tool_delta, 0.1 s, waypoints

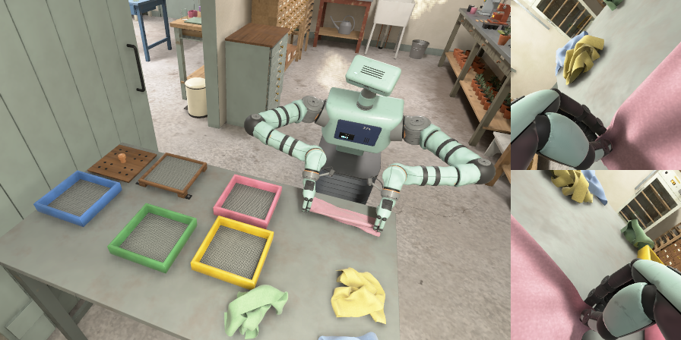R 236 834 798, -3 99 -10, -29 -10 -95, 0, tips 13 35 102, 18 46 105, 4 46 104. L 482 833 715, -3 99 -10, 36 10 93, 0, tips 14 -35 103, 18 -47 104, 4 -47 104. Base. Camera 858, 3 63 77, 100 -4 0

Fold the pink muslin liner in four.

R500502502503500500500t501507497i499493497m500500500 L500498502497500500500t500492497i500506497m499501499 B500501500
